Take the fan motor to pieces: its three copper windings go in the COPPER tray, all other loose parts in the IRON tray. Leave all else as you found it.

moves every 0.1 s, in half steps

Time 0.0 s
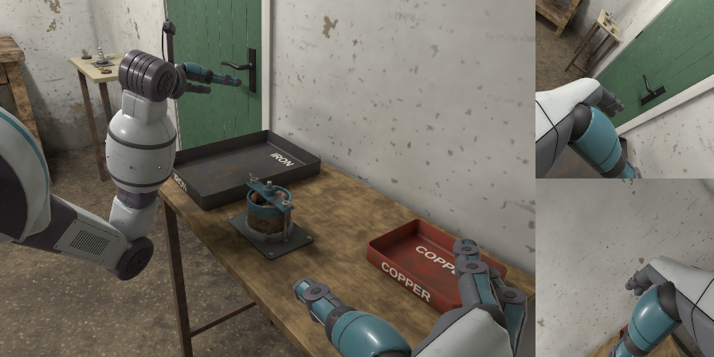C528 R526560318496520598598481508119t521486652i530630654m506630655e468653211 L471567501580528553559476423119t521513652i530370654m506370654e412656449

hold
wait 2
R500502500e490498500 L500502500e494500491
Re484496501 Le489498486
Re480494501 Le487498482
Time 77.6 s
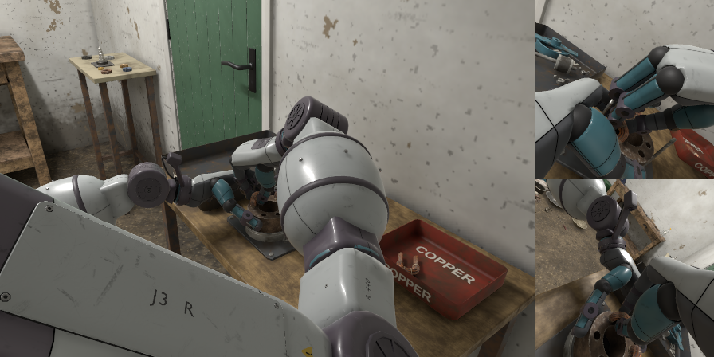C528 R494611439501595531417483553000t521545653i524569654m509555592e517579302 L500621437581542460455502411086t525495654i531388655m508388654e338620393

Rt506543478i508460477m500500496
R502496502m500500496
R500492502t506541479i508461477m500500496
R501486504t506540480m500500496
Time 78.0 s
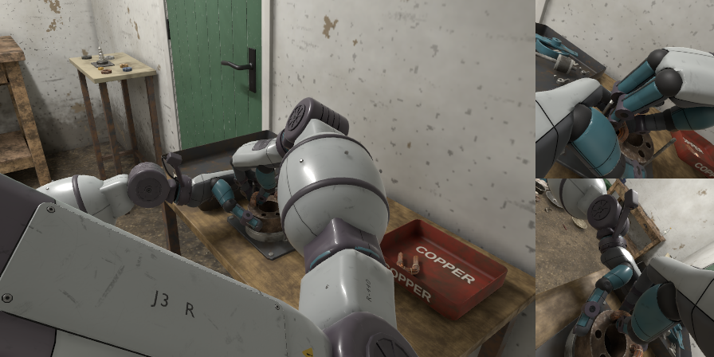C528 R494611439500595531417483553000t521547652i525569654m509554586e517579302 L500621437581542460455502411086t525495654i531388655m508388654e338620392

R501478504m500500496
R500470502t506538480m500500496
R500476500i507467480m500500496
R502466502t501500501i499504502m500500510
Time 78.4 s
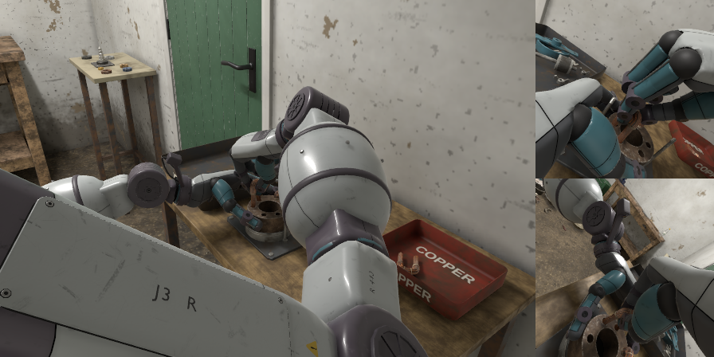C528 R494606439501595531417483553000t520553650i526562652m509554581e518577302 L500621437582542460455502411086t525495654i531388655m508388654e338620392

R503454504t503514495i502489495m500500509
R503450504t506529486i505473485m500501503
R503454504t506536480i507465478m500500496
R502472502t507535481i507467480
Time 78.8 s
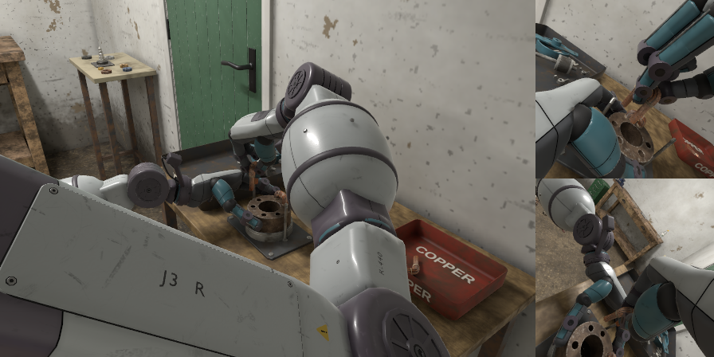C528 R493596439501595531417483553000t519555650i526563652m509554587e520574304 L500621437582542460455502411086t525495654i531388655m508388654e338620392

Rt508534482m500500496
R504502501m500500496
Rm500500496
Rt509533482m500500497
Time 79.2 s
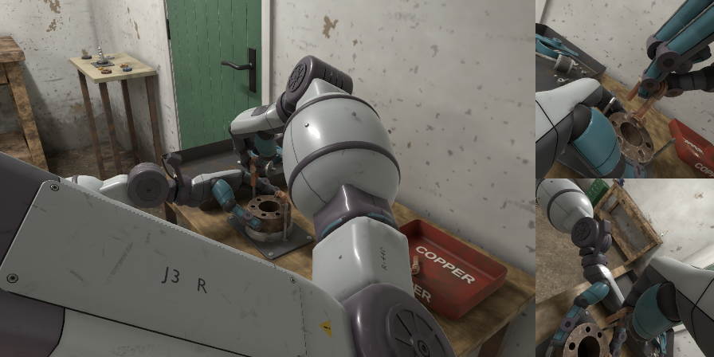C528 R494594439500595531417483553000t518556649i526563652m509554582e521573304 L500621437582542460455502411086t525495654i531388655m508388654e338620392

Rm500501497
R518496499500502502500t509528486i506472484
R549486490503506504500t508522491i504478489m500501498
R582482480505512505500t507515494i503484492m500501498e516486461
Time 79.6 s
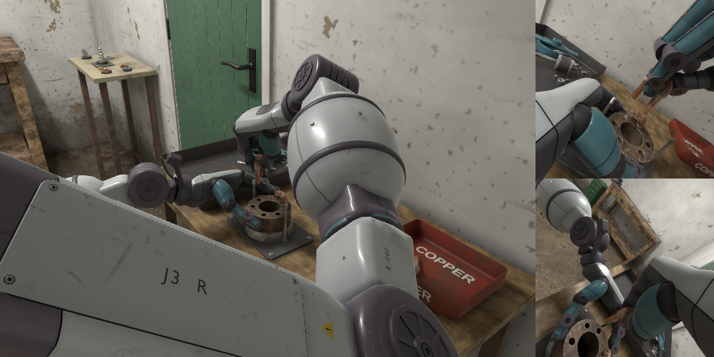C528 R498593438500595531418482554000t517556649i526564652m509555579e521573302 L500621437582542460455502411086t525495654i531388655m508388654e338620392

R603488475507516507500t506509498i501489496m500501498e516488451
R613498473507518507500t506505499i501493497
R613506473507518507500t506504499i501494498m500500501
R611506473507518507500t506504499i501495498
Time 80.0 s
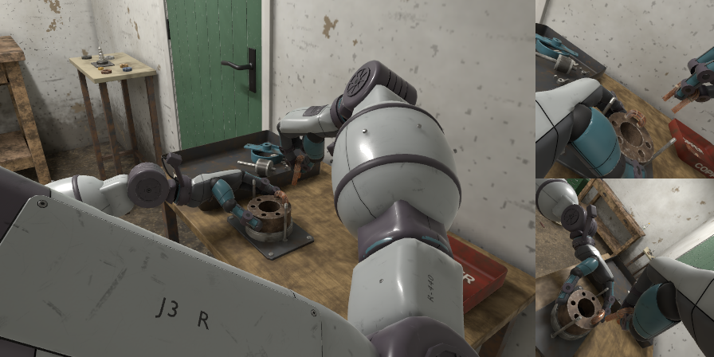C528 R519591433500593536426475562000t517553651i526565653m509556577e524571293 L500621437582542460455502411086t525495654i531388655m508388654e338620392

R611510473507518507500t505504500i500496499
R611516473509518507500t505503500
R611520473509518507500i500497499
R609524472507518507500i500496499
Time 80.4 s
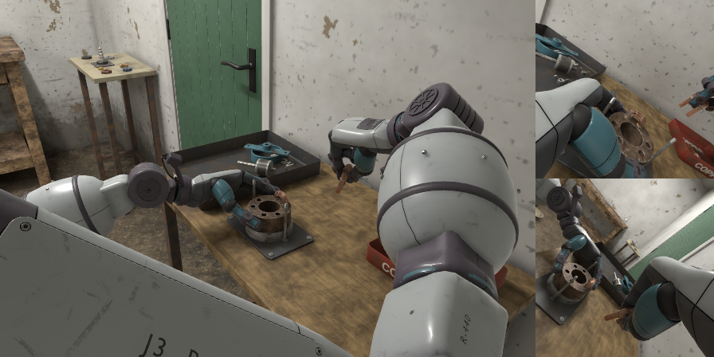C528 R542593427499591542436467569000t517553651i525566654m509556578e523572286 L500621437582542460455502411086t525495654i531388655m508388654e338620392

R607528474507518505500e501498482
R607534474507518505500t505503500
R605540474507518507500
R597556476507518507500
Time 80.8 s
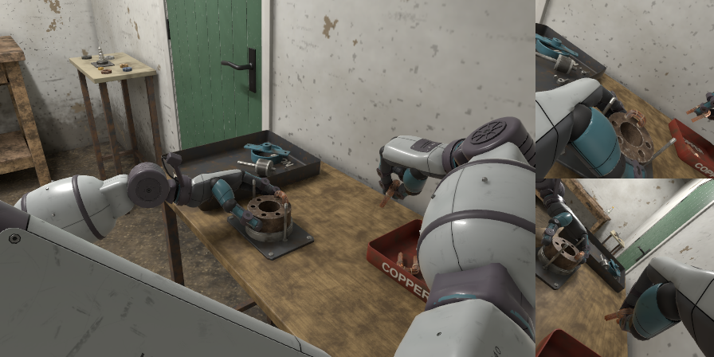C528 R563599421500588547447460575000t517552652i525566654m509556578e523573284 L500621437582542460455502411086t525495654i531388655m508388654e338620392

R590568479507520505500
R570580484507518505500
R543586491505516505500
R523576492505510503500
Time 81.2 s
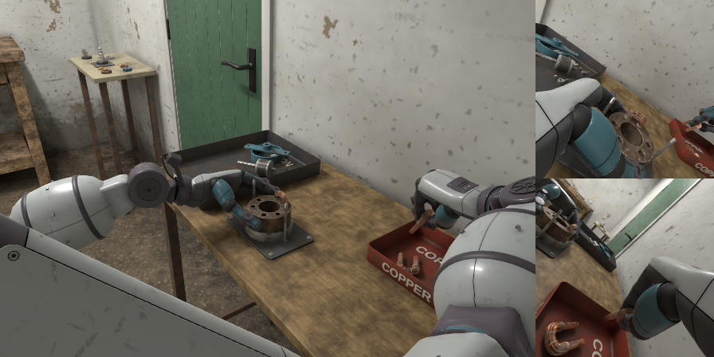C528 R578614417502586551458454578000t517552652i525566654m509556578e520577287 L500621437582542460455502411086t525495654i531388655m508388654e338620392

R512556488502506500500
R513536482t502502499i500498499e496504488
R513526478t499500500i500499500
R511520482t500499500i500501500
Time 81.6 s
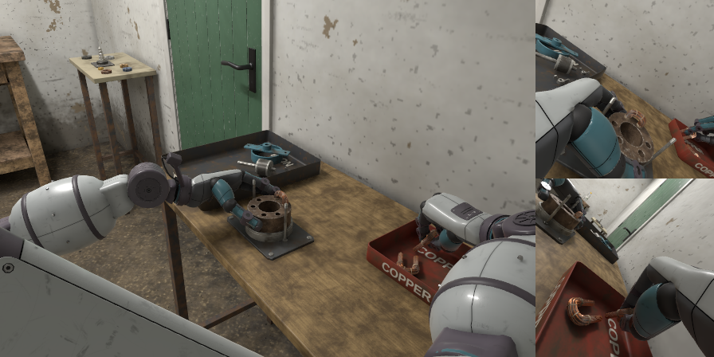C528 R581622414503585552460453579000t516552652i525566654m509556578e518579286 L500621437582542460455502411086t525495654i531388655m508388654e338620392

R505516493
Rt503495501i499505500m500499505
Rt503494500i499505500
Rt504490501i499510501m500499506
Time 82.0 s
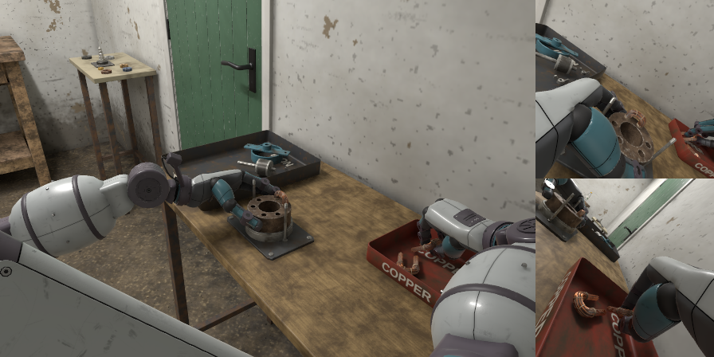C528 R581623412503585552460453579000t518547652i524570654m509555582e517580285 L500621437582542460455502411086t525495654i531388655m508388654e338620392

Rt503490501i499510501m500501505
Ri499506501m500502505
Ri499503500m500500503
Rt501496500m500500503
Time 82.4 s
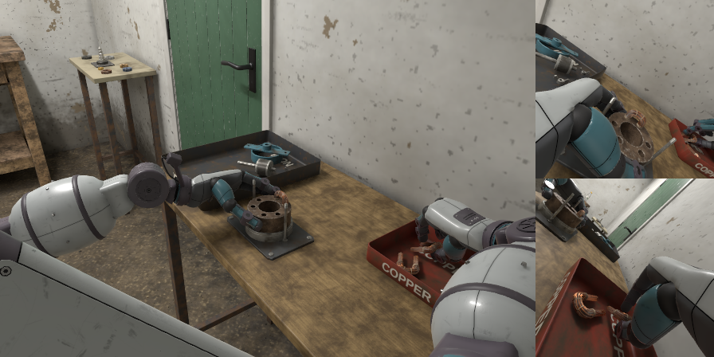C528 R581623412503585552460453579008t520539653i523579655m509556589e518580285 L500621437582542460455502411086t525495654i531388655m508388654e338620392

hold
Rt501496500m500500502
Rt502496501
Rt502496501m500499502
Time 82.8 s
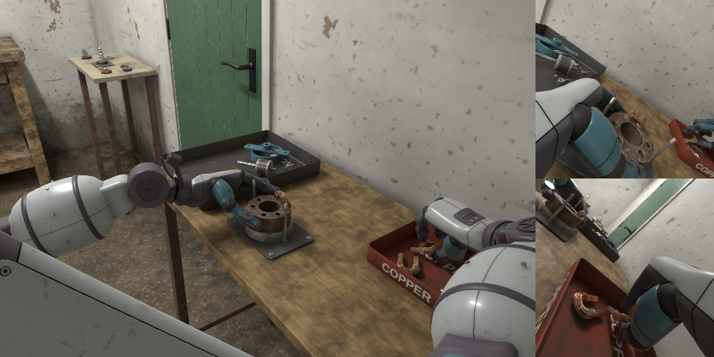C528 R581623412503585552460453579010t521537653i523580655m509555591e518580285 L500621437582542460455502411086t525495654i531388655m508388654e338620392

hold
Rt502496501
R502506502m500499501
Rt501496501
hold
R505504493499504504500t501496501
R513496478498510512500
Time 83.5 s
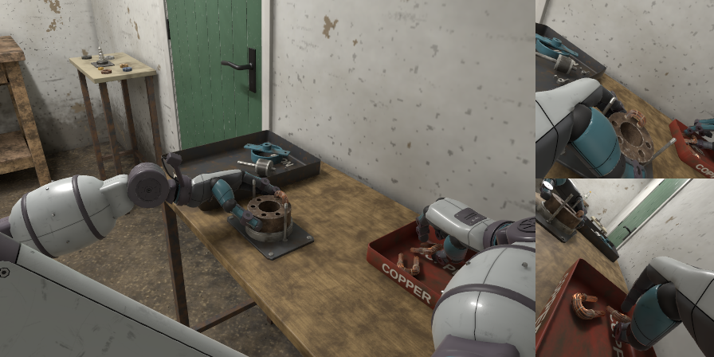C528 R581623411503586551462453580010t522536653i523580655m509554593e518580285 L500621437582542460455502411086t525495654i531388655m508388654e338620392

R502486477497516521500t501496501
R475472498496522525500
R449466521494524527500t499502500
R438466529497526529500t499503500
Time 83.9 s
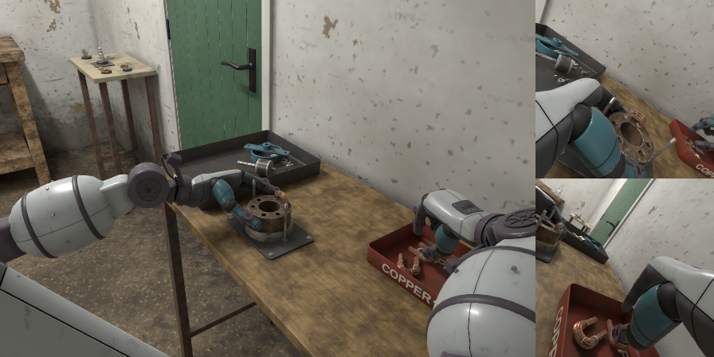C528 R575617411495587549483451586013t522534654i523580655m509554593e517580277 L500621437582542460455502411086t525495654i531388655m508388654e338620392

R438470529497526529500t499503499
R438474529497526529500e498498464
R440474530497524529500e503492471
R437476533497524529500
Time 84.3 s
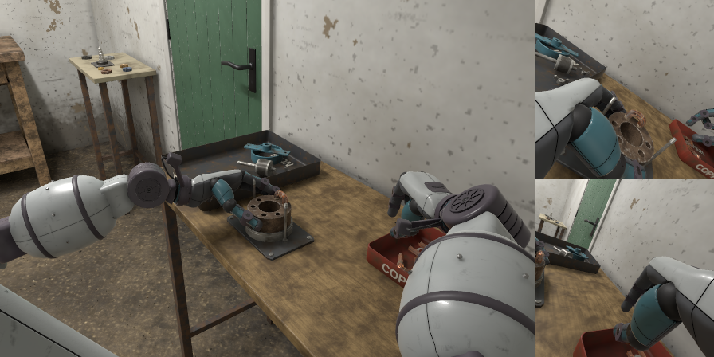C528 R561610417486587548509453588010t521536653i523580655m509554593e516580269 L500621437582542460455502411086t525495654i531388655m508388654e338620392

R437478533497524529500
R436478531497526529500
R438480531497526529500
R436480531497524529500
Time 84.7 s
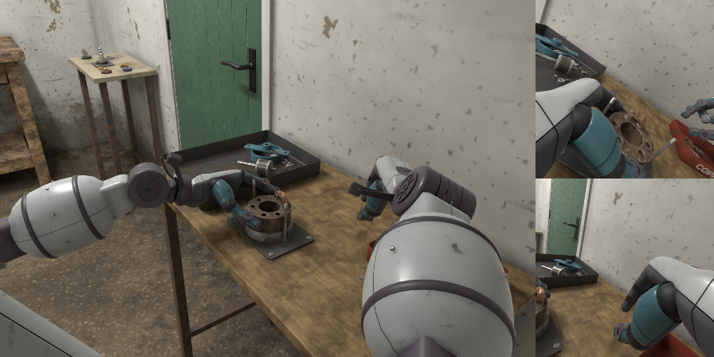C528 R547605423478584549534460585010t521536653i523580655m509554593e516580267 L500621437582542460455502411086t525495654i531388655m508388654e338620392

R435482533497524529500
R435484533495526529500
R435484533495526529500
R435484533495526529500
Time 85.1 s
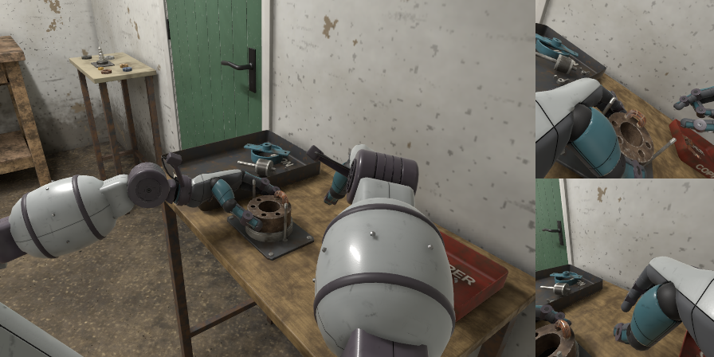C528 R533601429470581551556472578010t521536653i523580655m509554593e511586270 L500621437582542460455502411086t525495654i531388655m508388654e338620392

R435486533497524529500
R435490533497524529500
R435494533494526527500
R433498533494526527500
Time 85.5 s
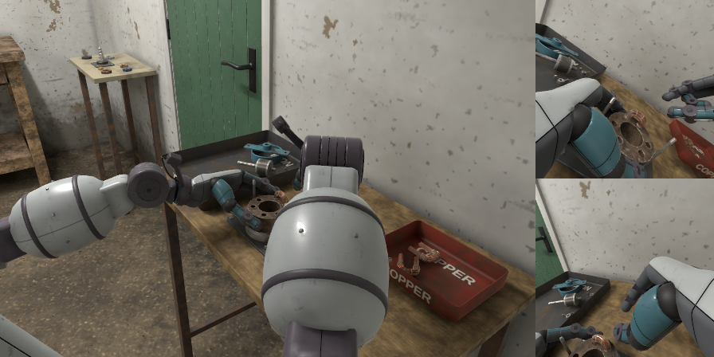C528 R519598435463575555573487567010t521536653i523580655m509554593e501596278 L500621437582542460455502411086t525495654i531388655m508388654e338620392

R438506531496524527500
R449522525496520523500
R468524517497514517500
R487514510497508509500
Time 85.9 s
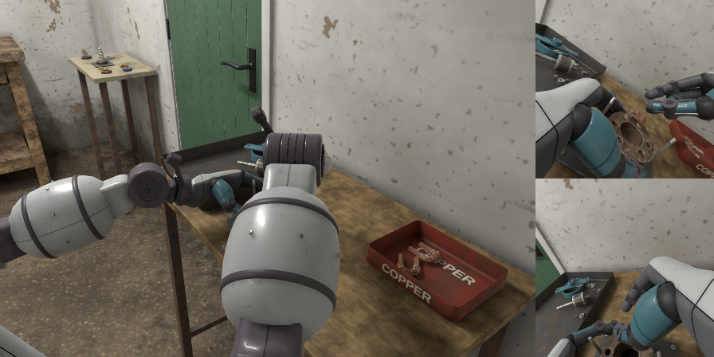C528 R509600439460571558582499557010t521536653i523580655m509554593e491604286 L500621437582542460455502411086t525495654i531388655m508388654e338620392

hold
R502504502
hold
hold
R504526501
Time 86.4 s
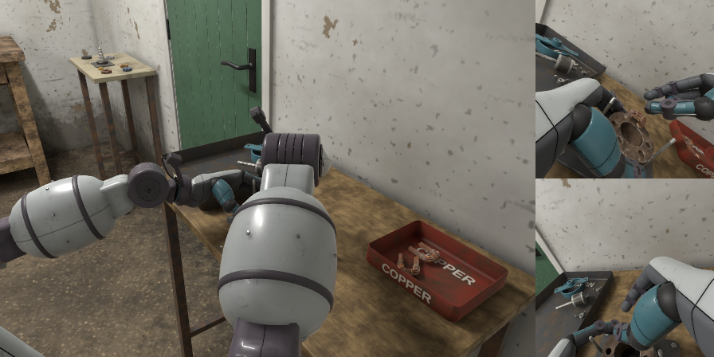C528 R509601439460571558582500557010t521536653i523580655m509554593e490605286 L500621437582542460455502411086t525495654i531388655m508388654e338620392

R507550503
R506562501
R506552501
R504534501
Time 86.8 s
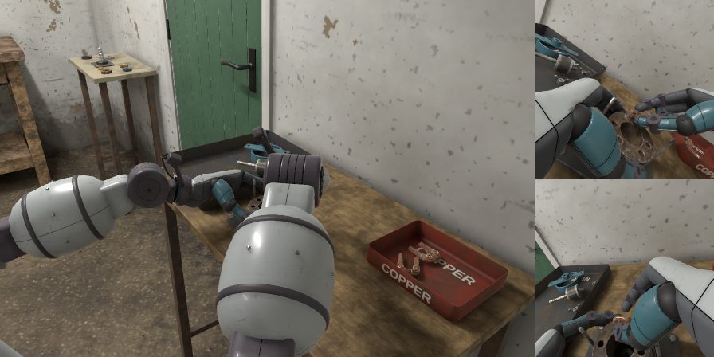C528 R510611439460571558582500557010t521536653i523580655m509554593e487607284 L500621437582542460455502411086t525495654i531388655m508388654e338620392

hold
R503504504
Ri500498500
R502504502t500504500i501495500
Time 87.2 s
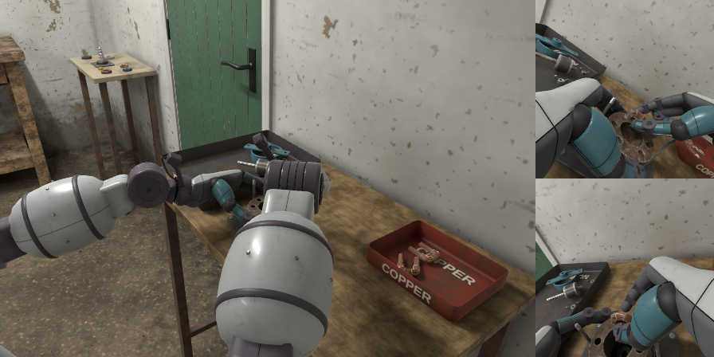C528 R510612439460571558582500557010t521536653i523580655m509554593e486607284 L500621437582542460455502411086t525495654i531388655m508388654e338620392

hold
Ri501495500
Rt500503500i500495500
Rt500503500i500495500
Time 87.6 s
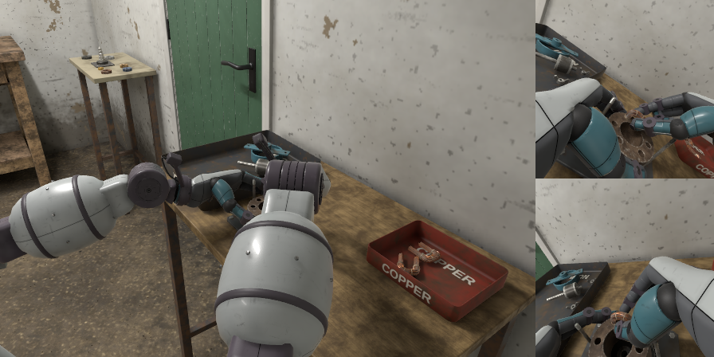C528 R510612439460571558582500557003t522540653i524573655m509554593e486607284 L500621437582542460455502411086t525495654i531388655m508388654e338620392

Rt500503500i501495500
Rt500504500i501495500
Ri501495500
Rt499500500i500499500
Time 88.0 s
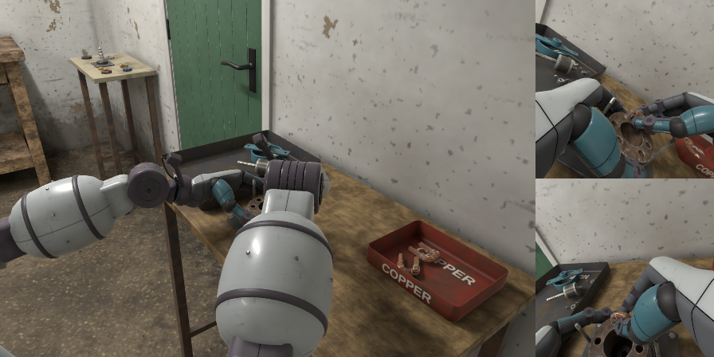C528 R510612439460571558582500557000t522543653i525569656m509554593e486607284 L500621437582542460455502411086t525495654i531388655m508388654e338620392

Rt501515495i503483493m500500498
Rt503532487i506468484m500499496
Rt505542478i509458474
R502498502t505541479m500500496
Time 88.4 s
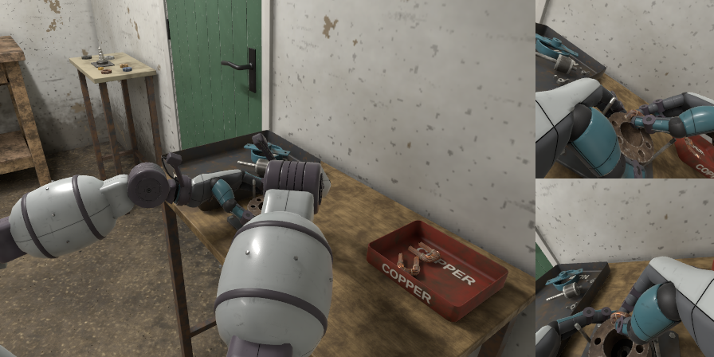C528 R510612439460571558582500557000t522546652i525566655m509553590e486607284 L500621437582542460455502411086t525495654i531388655m508388654e338620392

R502494502t504538482i508461478m500500496
R504490501t505541479i509457474m500500496
R504484501m500500496
R504472501m500500496e521486503
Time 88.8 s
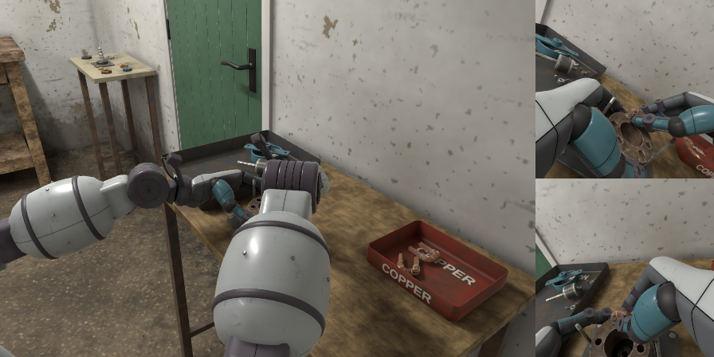C528 R510612439461571558583500556000t522548652i525567655m509553584e486608284 L500621437582542461456502410086t525495654i531389655m508388654e339620391

R504460501m500500496
R506452499i508464478m500501497
R504452501
R504448501i508464478m500502498
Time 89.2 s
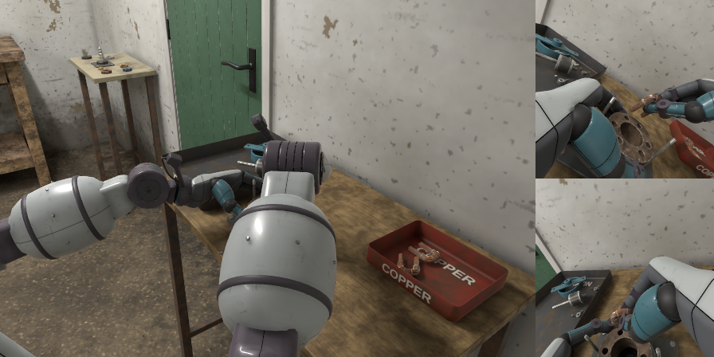C528 R510602439460571559583500556000t521552650i526557651m509554580e489605286 L500621437582542461456502410086t525495654i531389655m508388654e339620391

R502456502t505530485i505474485m500501498
R503470504t505524490i504480490m500501497
Ri504481490
Rt506528487i505476487m500501500
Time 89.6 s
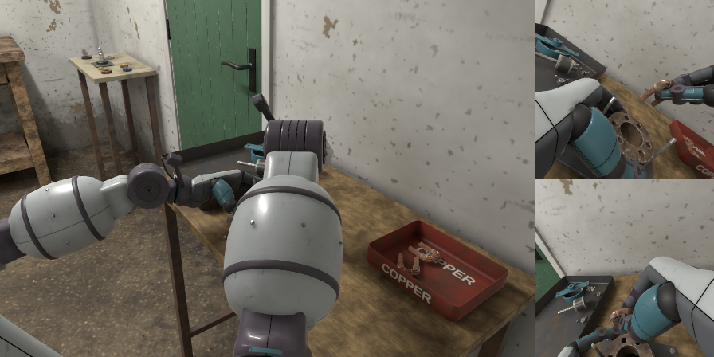C528 R510596439460571558582500557000t521552651i526558652m509556577e492603288 L500621437582542461456502410086t525495654i531388655m508388654e339620391

Rt507533484i506472484m500500501
R508502499t507533483i506472483
R535506488499498496500t506527487i505477488
R564510473499496494500t505521491i503484492m500500499
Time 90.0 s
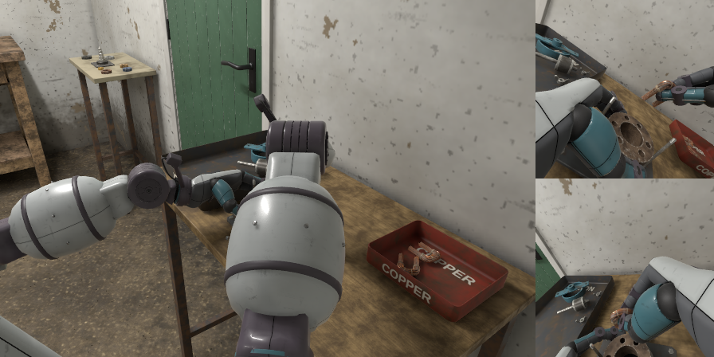C528 R512596438460571558582499557000t521552650i526557651m509556578e493603286 L500621437582542461456502410086t525495654i531388655m508388654e339620391

R589514461500494490500t504515494i502490496
R598514457500494490500t504509497i501495498e546464448
R600516457500494488500t503507498i500497499
R598516457498494488500t503506498i500498499m500500501
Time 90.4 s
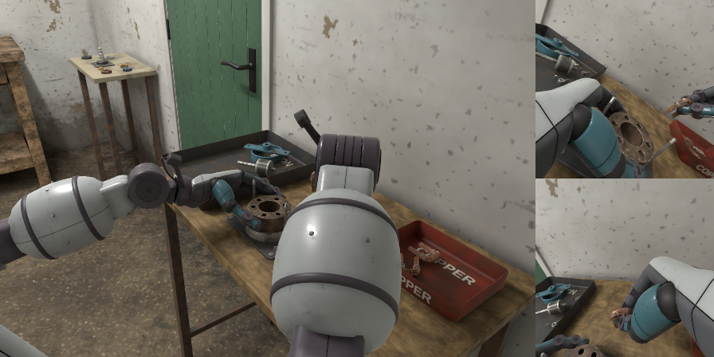C528 R531598430463574556579493561000t521551651i526561653m509556577e502596277 L500621437582542461456502410086t525495654i531388655m508388654e339620391

R598518457498494488500t501504499i500496499
R598516455500494488500t502503500i500496499
R598520455500494488500t502502500i500496499
R598520457500492488500i500497499
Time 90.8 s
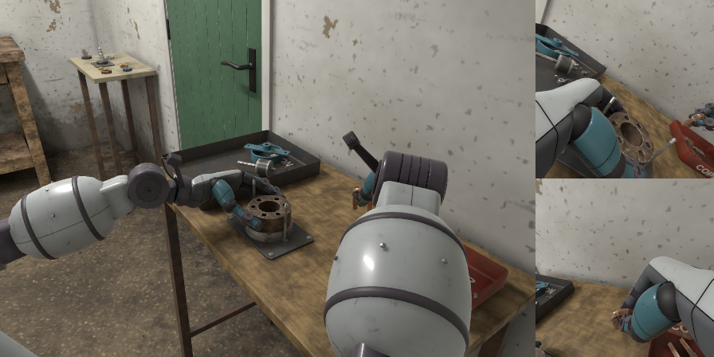C528 R551602420468578554575486564000t520550652i525564654m509556578e508589269 L500621437582542461456502410086t525495654i531388655m508388654e339620391

R596522458498492488500t503503499
R596524456498494488500
R596526458500496488500t503503499
R596530458500494488500
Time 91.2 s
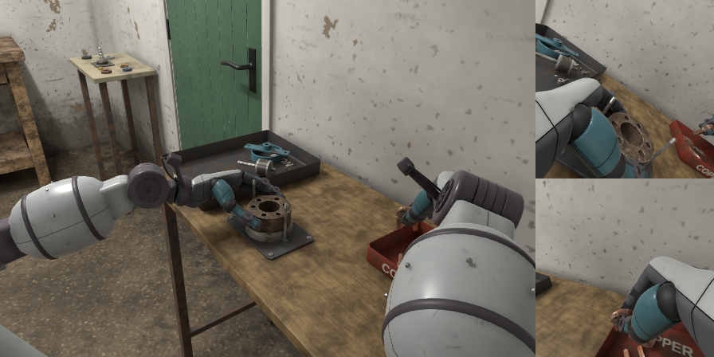C528 R570606411472580552571480568000t520549652i525564654m509556578e513582265 L500621437582542461456502410086t525495654i531388655m508388654e339620391

R594536458500494488500
R591540461498494488500
R572552468498496488500
R549556478498496490500t504503500
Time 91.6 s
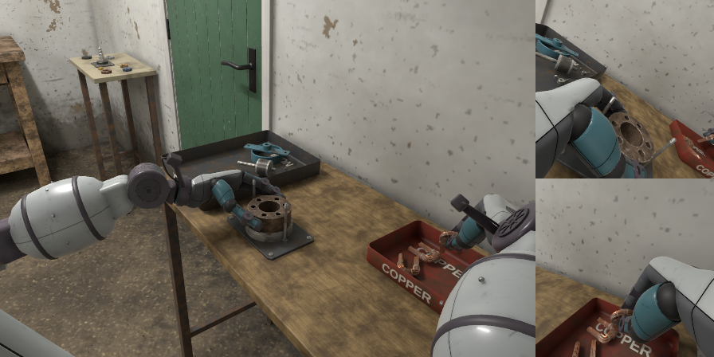C528 R588614402476583551566475571000t520549652i525564654m509556578e516580266 L500621437582542461456502410086t525495654i531389655m508388654e339620391

R519552483499498494500
R497540484t503502499i500498499
R485530482t501501500i500499500
R483524483t499500500i500501500
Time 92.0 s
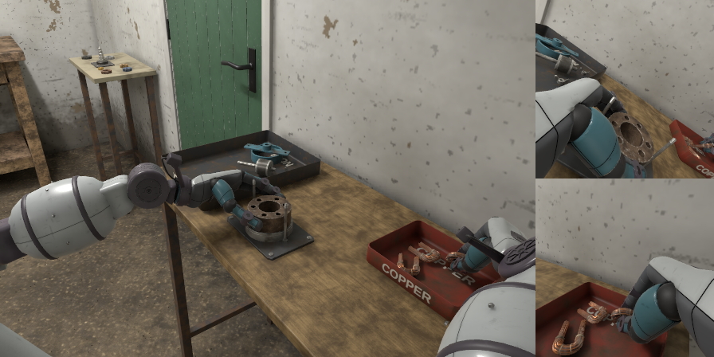C528 R589623398478583551564473572000t520548652i525565655m509556578e513582265 L500621437582542461456502410086t525495654i531388655m508388654e339620391

R490514491t500496500i499505500m500499505
R496512499t501492501i499509500m500499507
Rt502487501i499513500m500500507
Ri499511500m500501506
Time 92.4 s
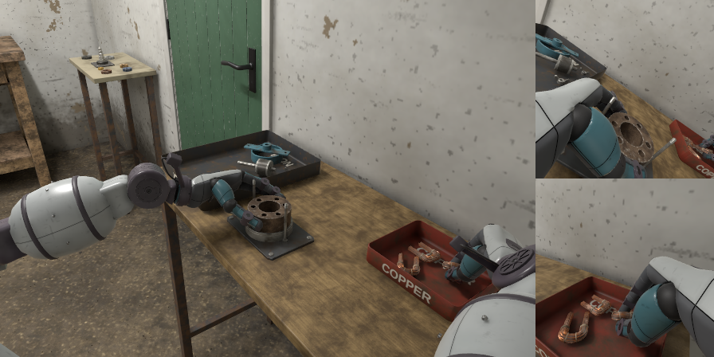C528 R588624397478583551564473572003t521541653i524574655m509555585e512583263 L500621437582542461456502410086t525495654i531388655m508388654e339620391

Rt500491500i499506500m499502504
Rt499493500m499500503
Rt499493501m500500502
Rm500500502
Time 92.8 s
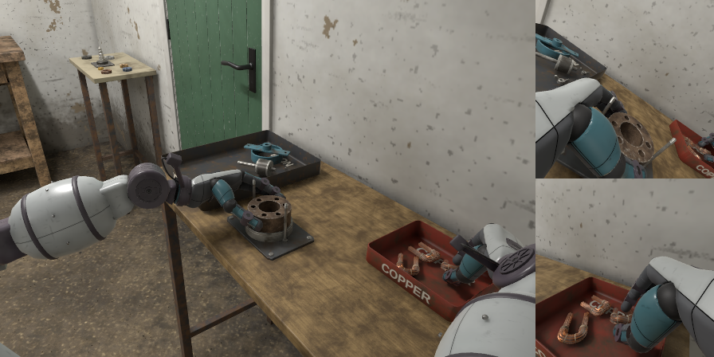C528 R588624397478583551564473572012t522535652i523579655m508556589e512583263 L500621437582542461456502410086t525495654i531388655m508388654e339620391

Rt499494501m500500502
hold
Rm500499501
Rt498495501m500499501
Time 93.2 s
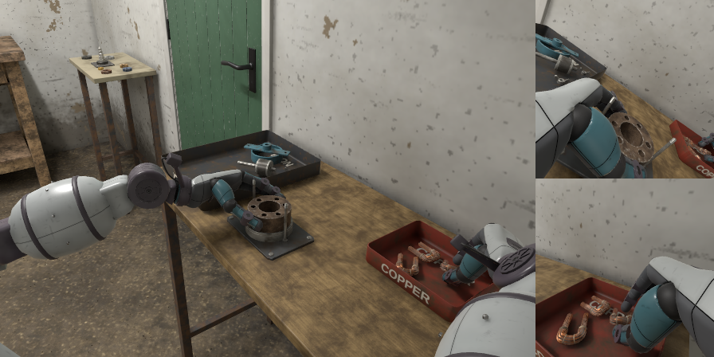C528 R588624397478583551564473572014t522533653i523579655m508555591e512583263 L500621437582542461456502410086t525495654i531388655m508388654e339620391

Rm500499501
Rm500499501
hold
R498504498t497491501i499505500 L500516502
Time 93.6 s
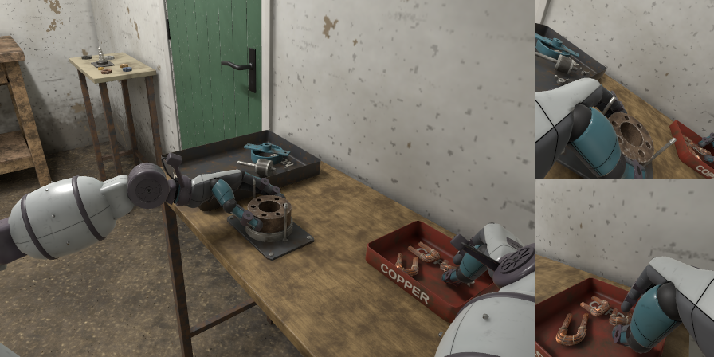C528 R588624397478583551564473572014t522532653i523580655m508554593e512583263 L500621437582542461456502410086t525495654i531388655m508388654e339620391

R481490481t497486501i499508500e498490462 L500500502
R461468462t497482500i498511500 L500480502
R448436456t498481499i499511500 L500454502
R443412461t501491499i499511500 L501430504
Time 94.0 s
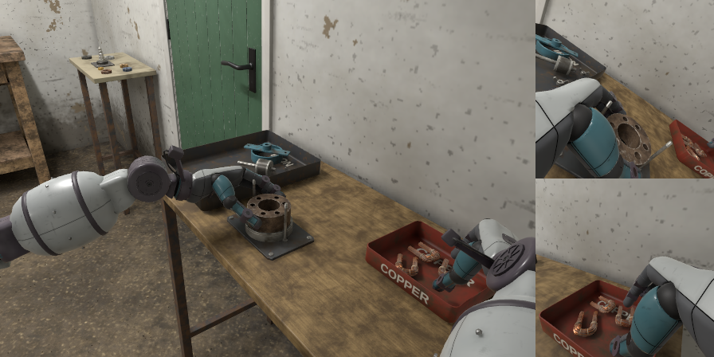C528 R580615390479584550565473572041t519512653i522593655m508554593e512580251 L500617437581543460456499410086t518494653i529388655m505387655e340621391

R440400465t502496500i500510500 L499412504t506451492
R440406467t502501500i500507500 L494412503
R444418469t501502500 L496422499e513498520
R455434473t500503500 L498434498
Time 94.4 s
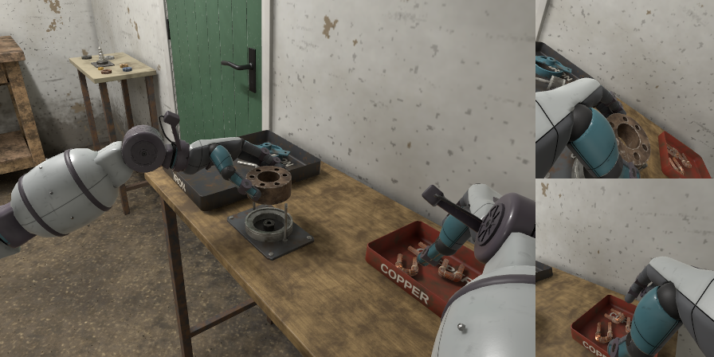C528 R569596384479584550564473572045t521512653i522601655m508554593e511573237 L500600438581543460456499410086t516494653i529388655m505387655e344620394

R473464484 L498464498
R489490496 L498486500
hold
hold
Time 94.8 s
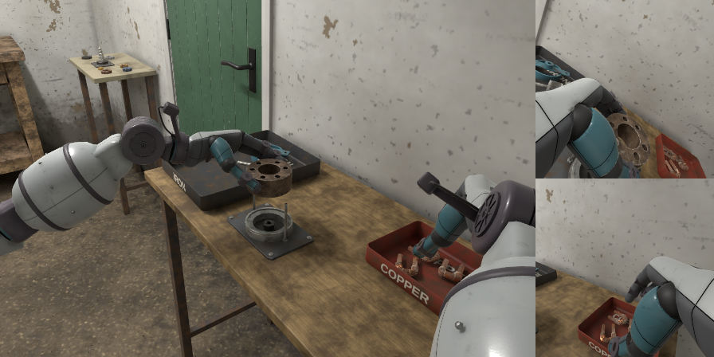C528 R567593383478584550564474572043t521514653i522601655m508554593e511570234 L500597438581543460456499410086t516494653i529388655m505387655e345620396

hold
hold
R497502494
R495500493 L495498497t510452492
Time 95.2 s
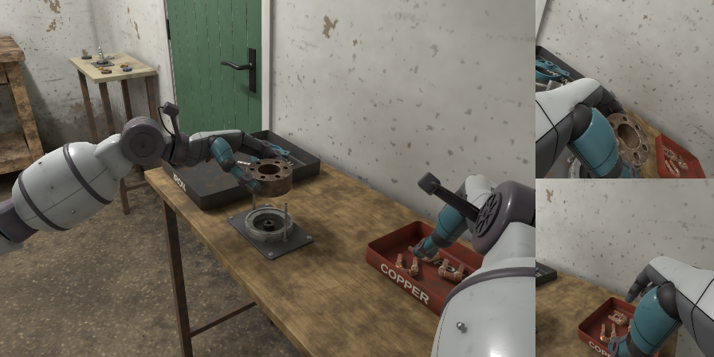C528 R566593382478584550564474572043t521514653i522601655m508554593e511570234 L500598438581543460456499410086t516494653i529388655m505387655e345620396

hold
hold
hold
hold
L485480521500494502500
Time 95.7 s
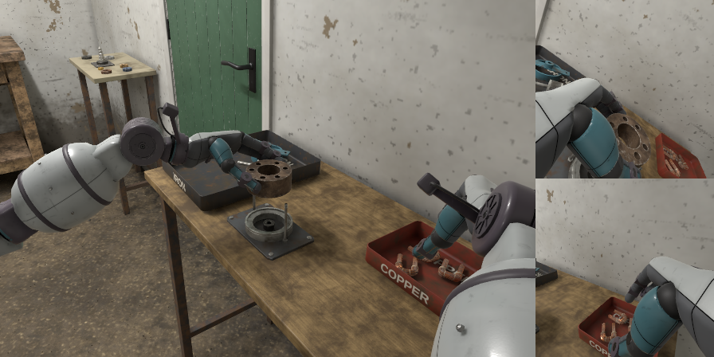C528 R566593382478584550564474572043t521514653i522601655m508554593e511570234 L500598437581543460456499410086t517494653i529388655m505387655e345620395

L469466544501488504500
L455468568501484504500t507451492
L448490580501482506500
R498502498 L447506586501480508500
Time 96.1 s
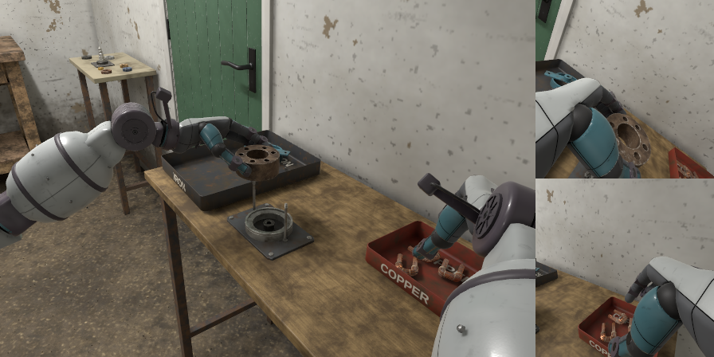C528 R566593382478584550564474572043t521514653i522601655m508554593e511570234 L492594450583546468465498406086t517494653i529388655m505387655e343620397

L447514586503478508500
L449520583503478506500
L449526581501478506500
L450528579501478506500e489500496
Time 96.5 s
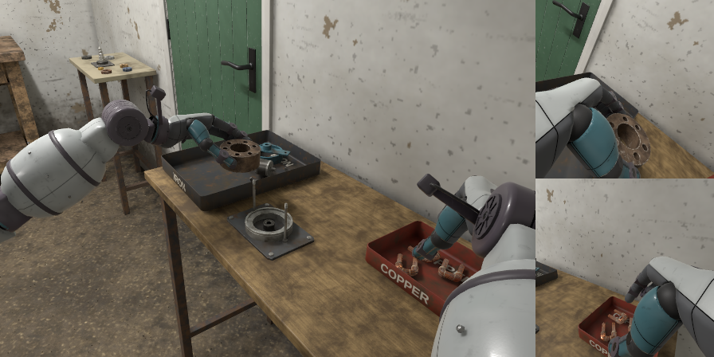C528 R566593382478584550564474572043t521514653i522601655m508554593e511570233 L482599468585550481480498402086t516494653i529388655m505387655e340619396

L450534577503478508500e491500493
L452544575503478508500e496502488
L455548572501478508500e503504481
L461560561501478508500e510506474
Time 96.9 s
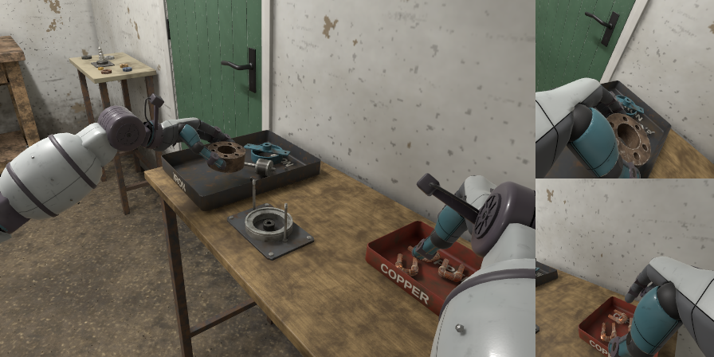C528 R566593382478584550564474572043t521514653i522601655m508554593e511570233 L473608485584554495495498400086t516494653i529388655m505387655e339620394

L468566550503480506500
L479568530503482506500
L490558514501486504500t507463497i500523500m500513499e510508474
L500532500t503487501i500508501m500505500
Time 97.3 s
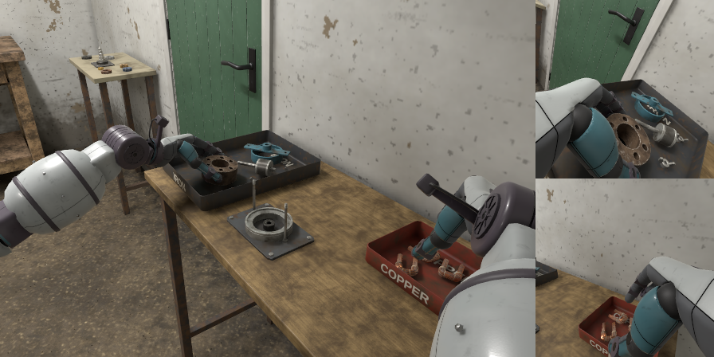C528 R566593382478584550564474572043t521514653i522601655m508554593e511570234 L468622493582557505507499400086t517494653i529388655m505387655e342621388

L499516496500498502500t499500500i500499500m500499500
L499510496t498501500
Lm500499500
Lt499500500i499500500m500499500
